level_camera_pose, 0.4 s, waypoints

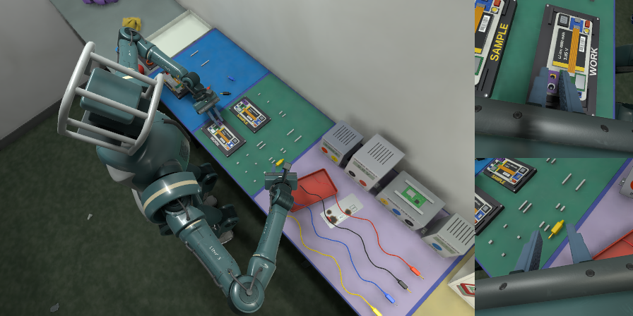R 38 1005 402, 3 61 79, 100 0 -4, 36. L -221 1071 668, 45 71 -55, -78 0 -63, 17. Base. Camera 1110, -11 91 41, 99 12 0
R509751350503561579600500496036 L445768417545571445422500437017 B500500500

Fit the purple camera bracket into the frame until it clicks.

L445770417545571445422500437011
